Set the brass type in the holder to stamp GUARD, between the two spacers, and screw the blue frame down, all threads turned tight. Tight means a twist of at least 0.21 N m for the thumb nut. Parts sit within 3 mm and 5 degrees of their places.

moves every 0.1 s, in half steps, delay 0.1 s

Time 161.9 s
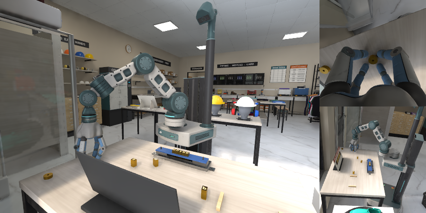C507 R426578411500600500599500489040t500471657i530500657m500529657r470500657e481474437

R500502500t500504500i495500500m500495500r505500500
Rt500504500i495500500m500495500r505500500
Rt500504500i495500500m500495500r505500500
Rt500505500i495500500m500495500r505500500
Rt500505500i495500500m500495500r505500500
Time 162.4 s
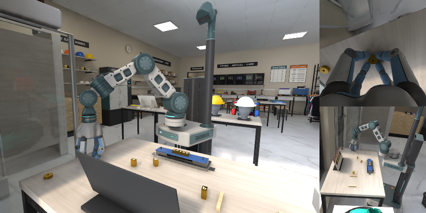C507 R427578411500600500599500489027t500477657i523500658m500523658r478500658e481474437

Rt500501500i498500499m500498499r502500499
Rt500503498i494500497m500494497r506500497
Rt500505497i489500495m500489495r510500495
Ri490500495m500490495
hold
Ri491500496m500491496
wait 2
R500488500
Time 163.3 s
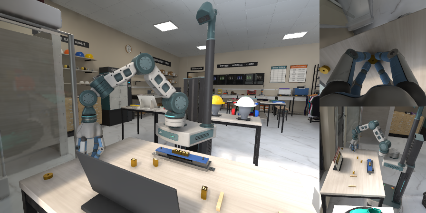C507 R426578411500600500599500489022t500479657i521500657m500521657r480500657e481474437

R500472500
R502444501500494500500
R510422500500488500500e536474511
R542416495500480500500
R581428489500474500500
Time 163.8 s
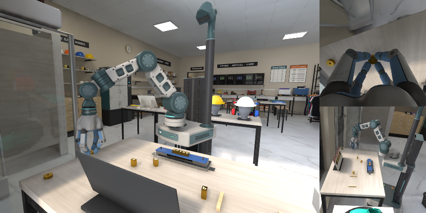C507 R427568411500600500600500493022t500479657i521500657m500521657r480500657e486470438

R611458485500470500500
R625486485501468498500
R631498484501468498500
R632500483501468498500
R632500483500468500500
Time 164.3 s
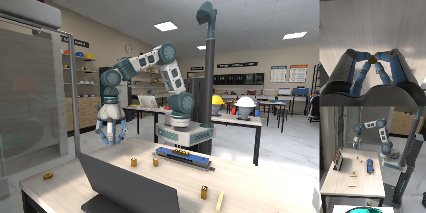C507 R455558407500600500598500520022t500479657i521500657m500521657r480500657e510460442

R632500483500468500500
R632500485501468498500
R631500484501468498500
R631500484501470498500
R632500483501470498500e572498526
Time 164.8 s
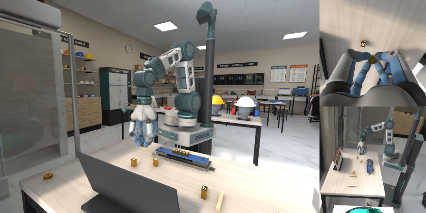C507 R489558403499600500588501547022t500479657i521500657m500521657r480500657e533456448

R632500483501468498500e568500526
R631500484501468498500e560498525
R631498484500468500500
R628500485500468500500
R615500486500470497500
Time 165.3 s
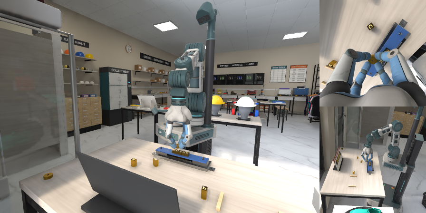C507 R524558399499600500571501570022t500479657i521500657m500521657r480500657e550455455

R595500486500470497500
R566500490500476497500
R542500495500484500500
R518500498
hold
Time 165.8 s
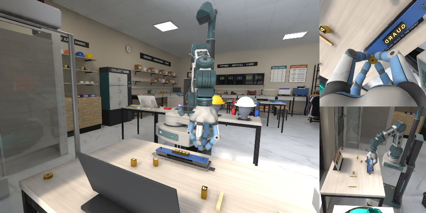C507 R546558396500600500553500585022t500479657i521500657m500521657r480500657e556455457

hold
hold
hold
hold
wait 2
R500504500
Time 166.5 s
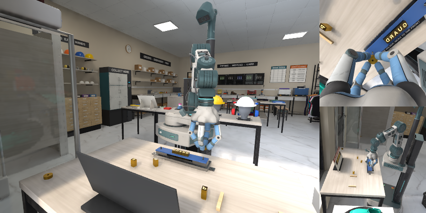C507 R547558396500600500553500585022t500479657i521500657m500521657r480500657e556455457

R500510497
R500520497
R500526500
R499528502
R499526502
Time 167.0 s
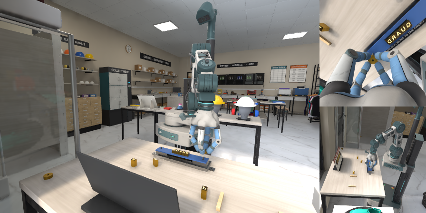C507 R547563396500600500553500585022t500479657i521500657m500521657r480500657e556456455

R500520500
R500514500
R500508500
R500506500
R500506500
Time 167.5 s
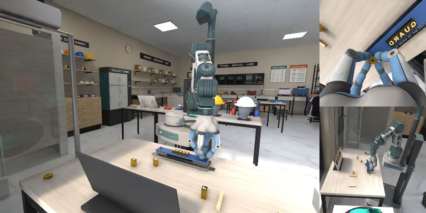C507 R547568396500600500553500585022t500479657i521500657m500521657r480500657e555457451

R500506500
hold
hold
hold
Rt500503499i496500498m500496498r505500498
Rt500499500i501500500m500499500r501500500
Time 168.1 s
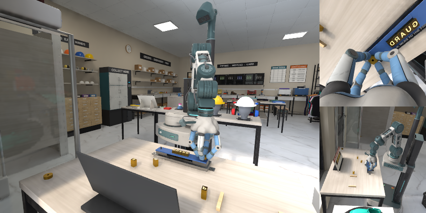C507 R547568396500600500553500585022t500480657i521500657m500521657r480500657e555457451

Rt500498500i502500500m500502500r498500500
Rt500496500i504500500m500504500r496500500
hold
Rr497500500
Rt500498500r498500500
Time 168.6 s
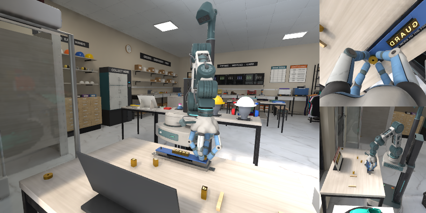C507 R547568396500600500553500585031t500475657i525500657m500525657r475500658e555457451

Rm500501500
R500500500500492500500r499500500
R500504500500476500500
R500504500500472500500
R500502500500482500500
R500500500500492500500
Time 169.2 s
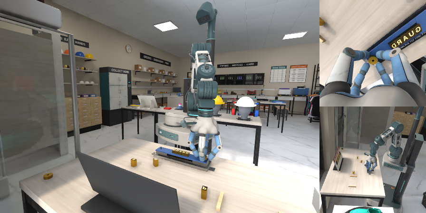C507 R547569396500600500542500591033t500474657i526500657m500526657r474500658e555457450

hold
hold
Rt500504501i495500500m500495500r506500500
hold
Rt500505500i495500500m500495500r506500500
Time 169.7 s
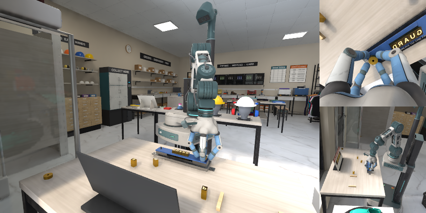C507 R547569396500600500538500592029t500476658i524500658m500524658r477500658e555457450

Rt500506500i499500500m500500499
Rt500506500m500500499r501500500
Rt500502499i495500498m500495498r505500498
Rt500505496i489500495m500487495r512500494
Rt500508494i483500492m500482492r517500491
R499500502500508500500t500510495r517500491
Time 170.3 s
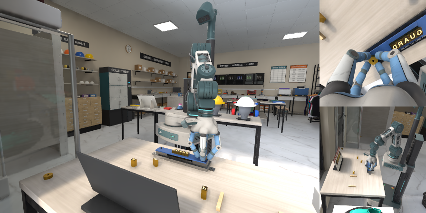C507 R547569396500600500538500592023t500480658i522500658m500523657r479500658e555457450

R499500502500546500500t500509496
R499500502500588500500m500484493r516500492
R500500500498608499500e512504501
R500498500498614499500
R500498500500614500500
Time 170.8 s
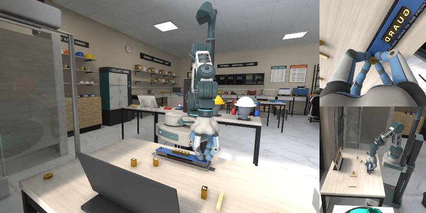C507 R547569396500600500585500553022t500481657i521500657m500522657r480500657e556457451

R500500500501614498500
R500500500500614500500e496498499
R501500498500614500500
R500500497498614499500
R501498498498614499500
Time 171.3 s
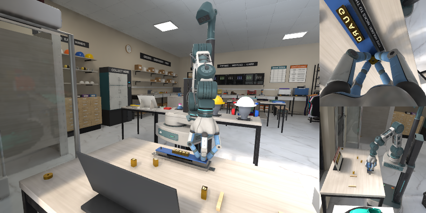C507 R547569396500600500593501463022t500481657i521500657m500521657r480500657e556457450

R500498497498614499500
R500500497500614500500e494498498
R500500497500614500500
R500500497498614499500
R500498497498616499500
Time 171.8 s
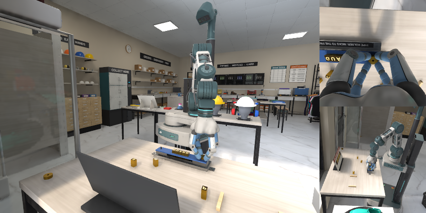C507 R547569396500600501506501400022t500480657i521500657m500521657r480500657e556457451

R498498496498616499500
R498500496500614500500
R498498496500614500500e494498498
R498498496498614499500
R498500496498614499500
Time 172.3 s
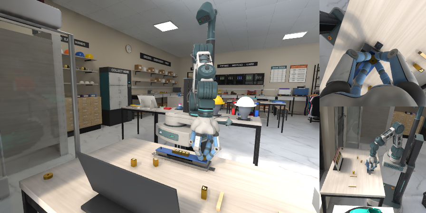C507 R547569396500600501424500436022t500480657i521500657m500521657r480500657e556457450

R497498498497616500500
R500500500500500500500
hold
hold
hold
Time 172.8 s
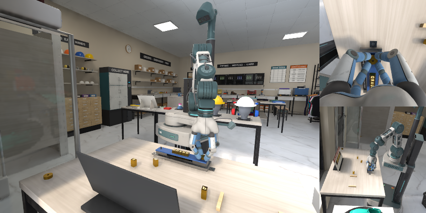C507 R547569396500600500404500472022t500480657i521500657m500521657r480500657e556457451

hold
Ri485501493m500485493r515501493
Rt500504498i493500497m500493497r507500497
Rt500499500i501500500m500501500r499500500
Rt500498500i502500500m500502500r498500500
Rt500496500i504500500m500504500r496500500
Rt500496500i504500500
Ri502500500
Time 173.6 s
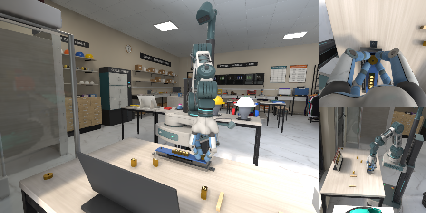C507 R547569396500600500404500472029t500477657i524500657m500525658r476500658e556457451

Rt500498500i501500500r498500500
hold
R498500499500490500500i501500500
R497500498500474500500
R498500499500446500500
R497500500500414500500
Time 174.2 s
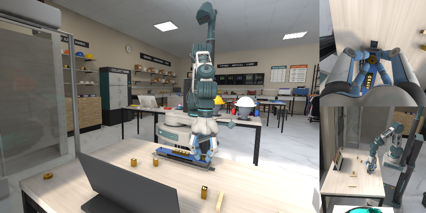C507 R547569396500600500412500453033t500474657i526500658m500526658r474500658e555457450

R499500502500394500500
R500500500500388500500
R500500500500386500500e496500499
R500500500500386500500
R500500500500386500500
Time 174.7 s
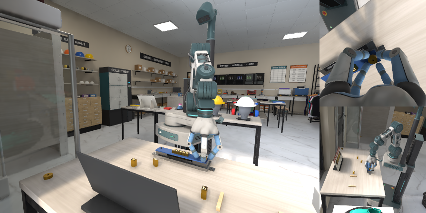C507 R547569396500600500481500402033t500474657i526500658m500526658r474500658e554457450

R498500499500386500500
R498500499500388500500
R500500500500388500500
R499500502500386500500e491498499
R499500502500386500500
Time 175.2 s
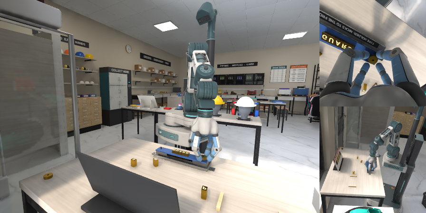C507 R547569396500600500574500433033t500474657i526500658m500526658r474500658e550456450

R502500501500386500500
R500500500500386500500
R500500500500388500500
R500498500500388500500
R500500500500386500500e486500500
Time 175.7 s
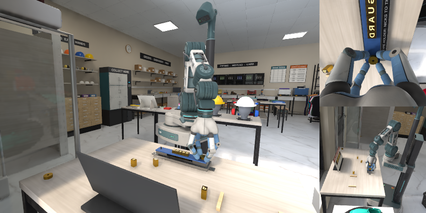C507 R547569396500600500596500529033t500474657i526500658m500526658r474500658e546456449

R499500502500386500500
R500500500500386500500
R499500502500388500500
R499500502498416499500
R500500500498460499500
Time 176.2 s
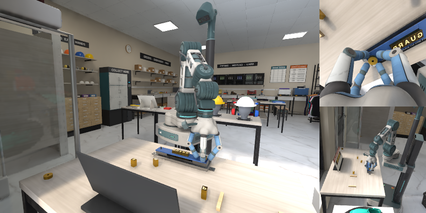C507 R547569396500600501526499597033t500474657i526500658m500526658r474500658e541456449

R500498500500490500500
hold
hold
R500500500t500504501i495500500m500495500r506500500
hold
Rt500505500i495500500m500494500r506500500
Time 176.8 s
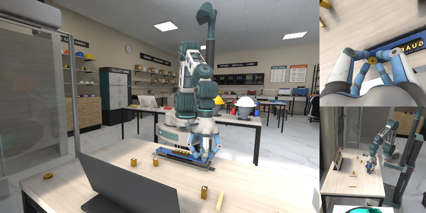C507 R547569396500600500516500599031t500475657i526500658m500525658r475500658e540455449

Rt500506500i495500500m500499500r501500500
Rt500502499i498500499m500498499r503500498
Rt500505497i493500496m500491496r510500495
Rt500507495i489500494m500486493r515500493
Rt500507496m500487494r514500494
R500500500500510500500t500507497
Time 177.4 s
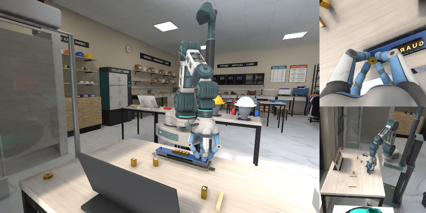C507 R547569396500600501517500599023t500480657i521500657m500522658r479500658e540456449

R500498500500550500500
R500498500500590500500r512500495e522500503
R500498500500610500500
R500498500500614500500t500508497i488500495m500486494r515500494
R498500499500614500500t500509496i486500493m500485493r516500492
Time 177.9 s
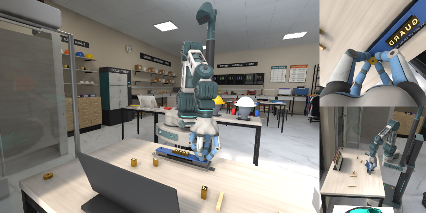C507 R547569396500600501565499576023t500480657i521500657m500521657r479500658e543456449

R498500499500614500500t500510496i485500493m500484493r517500492
R500498500500614500500m500484492e523500502
R500498500500614500500
R500498500502614501500
R498498499502614501500
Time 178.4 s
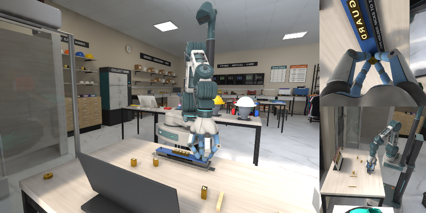C507 R547569396501600500599499483022t500480657i521500657m500521657r480500658e548456450

R498498499500614500500
R498498499500614500500
R498498499500614500500
R500498497500614500500
R498498499500614500500e518504503
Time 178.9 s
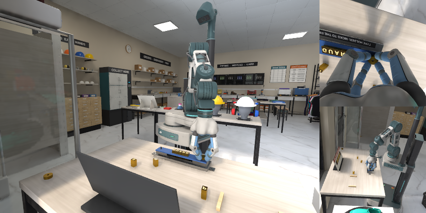C507 R547569396500600501536501407022t500480657i521500657m500521657r480500658e551456450

R498498499500614500500
R498498499499614502500
R498498499499614502500
R498498499500614500500
R497498498500614500500
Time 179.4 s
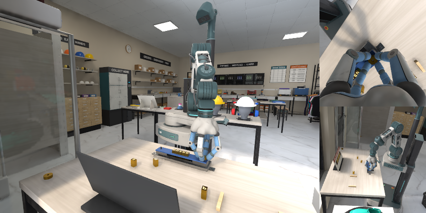C507 R547569396500600501439500421022t500480657i521500657m500521657r480500658e555457450

R497498498500614500500
R498498499500604500500
R498498499500564500500
hold
R498498499499504502500
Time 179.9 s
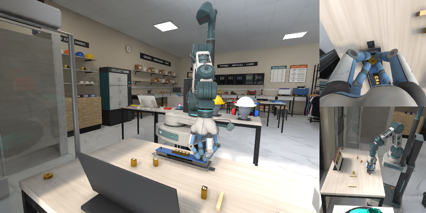C507 R547569396501600501400501498022t500480657i520500657m500521657r479500658e556458450

hold
Ri486501493m500486493r516501492
Rt500504498i493500497m500493497r508500497
Rt500499500i501500500m500501500r499500500
Rt500498500i502500500m500502500r498500500
Rt500496500i504500500m500504500r496500500
Rt500496500i504500500m500504500
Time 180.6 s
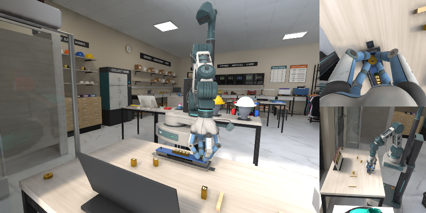C507 R547569396500600501400500500026t500478658i522500657m500523657r477500659e556457450

Ri503500500m500502500
R499500502r498500499
hold
R499500502500490500500m500501500
R500500500500474500500i501500500
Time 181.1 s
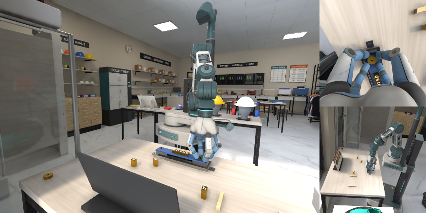C507 R546569396500600500400500497033t500474658i525500657m500526657r473500658e556457450

R500500500500446500500
R500500500500414500500
R500500500500394500500
R500502500500388500500
R500500500500386500500r501500500
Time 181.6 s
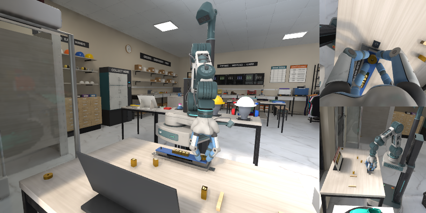C507 R547569396500600500429500429034t500474658i526500657m500526657r473500657e554457450

R499500502501386498500e493500500
R500500500501386498500
R502500501500386500500
R500500500500386500500
R500500500500388500500
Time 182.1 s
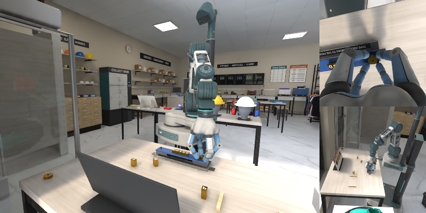C507 R547569396500600500525500403034t500474658i526500657m500526657r474500657e552456450

R500500500500388500500
R500500500500386500500
R499500502500386500500e488498499
R499500502500388500500
R502498501500388500500
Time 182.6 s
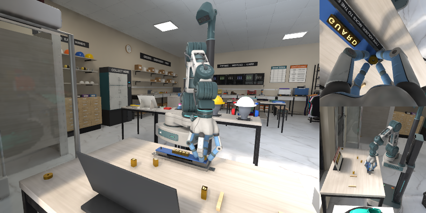C507 R546569396500600500592500461034t500474658i526500657m500526657r474500657e548456449

R500498500500386500500
R498500499500386500500
R500500500500388500500e484498498
R500500500500388500500
R500500500498386499500
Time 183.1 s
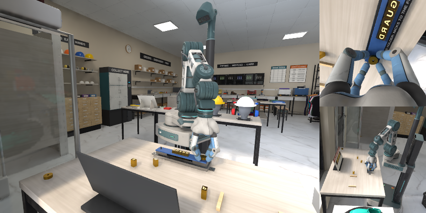C507 R547569396500600501581500559034t500474658i526500657m500526657r474500657e544456449

R499500502498386499500
R499500502500388500500
R500500500500416500500
R500500500500460500500
hold
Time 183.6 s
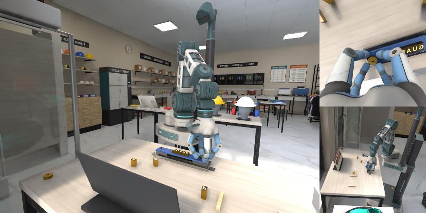C507 R547569396500600500504500600034t500474658i526500657m500526657r474500657e537455448

hold
hold
R498500499500500500500t500506499i496500500m500495500r505500500
hold
Rt500505500i496500500m500495500r505500500
Ri496500500m500495500r500500499
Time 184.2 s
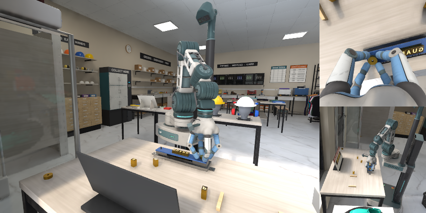C507 R547569396500600500504500600026t500478657i524500657m500523658r477500658e537455448

Rt500499500i496500500m500500499
R500500500i495500500m500500499r500500499
Rt500504499i498500499m500495498r504500499
Rt500508497i492500496m500489496r510500497
R500500500500510500500t500509497i490500495m500487495r512500496
R500500500500546500500i490500495
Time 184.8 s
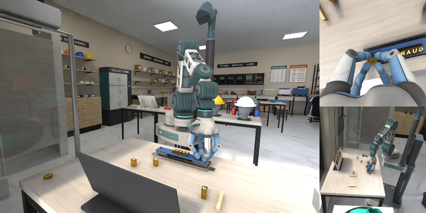C507 R547569396500600500505500600023t500480657i520500657m500522657r478500657e537455448

R500500500500584500500r511500495
R500500500500604500500t500508496i489500494m500487494
R500500500500608500500t500509496i488500494m500485493r513500494e527500504
R500500500500606500500t500510495i486500493m500483492r514500493
R501498498500606500500r515500493
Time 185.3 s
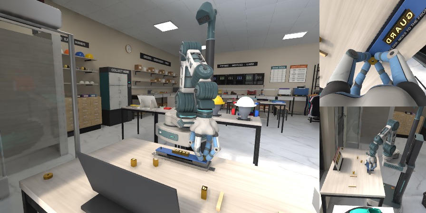C507 R547569396500600500575500567022t500480657i520500657m500521657r479500657e541455449

R501498498500606500500
R501498498500608500500
R500498497500608500500
R500498497500606500500
R500498497500606500500e522502501
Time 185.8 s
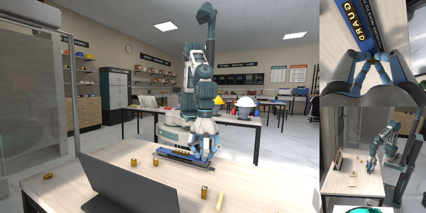C507 R547569396500600500594500467022t500480657i520500657m500521657r479500657e547456450

R500498497500606500500
R500498497500606500500
R497498498500606500500
R497498498500608500500
R497498498500608500500
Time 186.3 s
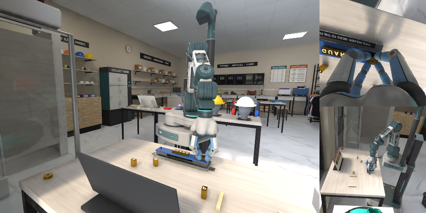C507 R547570396501600500536500407022t500480657i520500657m500521657r479500657e550456450

R497498498500608500500
R497498498500606500500i487500494m501483492
R497498498500606500500m501483492
R497498498500608500500m502484492
R498498499500608500500m502484492e516504502
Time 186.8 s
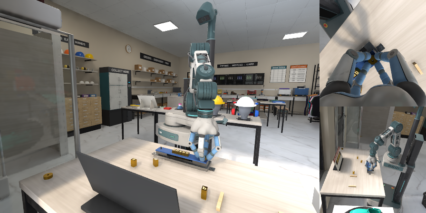C507 R547570396501600500444501417022t500480657i520500657m500521657r479500657e553456450

R497498500500606500500m502484492
R497498500500606503500m502484492
R496498499502598501500m502484492
R497498500500560500500m502484492
R497498500500522500500m502484492
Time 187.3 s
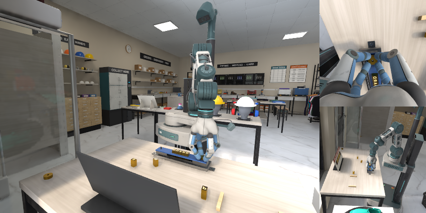C507 R547570396500600501400500496022t500480657i520500657m500521657r479500657e556457450

Rm502484492
Rm502484492
Ri488500494m502484492r514500493
Rt500505498i494500498m501492497r507500497
Rt500499500i501500500m500501500r499500500
Rt500498500i502500500m500502500r498500500
Rt500496500i504500500m500504500r496500500
Rm500504500
hold
